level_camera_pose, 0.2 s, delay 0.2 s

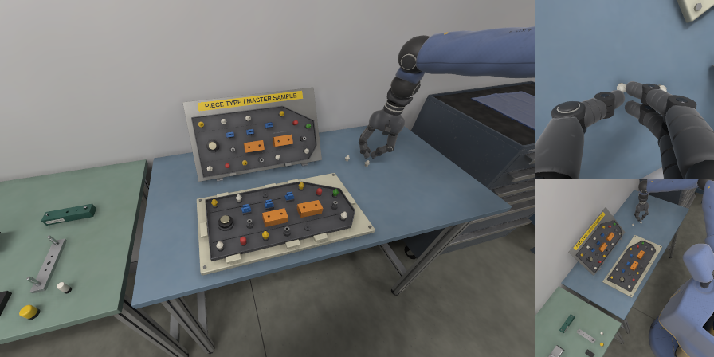R 397 540 720, -8 100 4, -90 -9 43, 0, tips 0 -12 176, 15 11 177, -15 11 178. Head -2 43. Camera 593, 0 68 73, 100 0 0
R599635430492600504410491543000t500500500i500500500m500500500 E500500

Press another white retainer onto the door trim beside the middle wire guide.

R599638429492600504410491543014t500492500i500507501m500506501
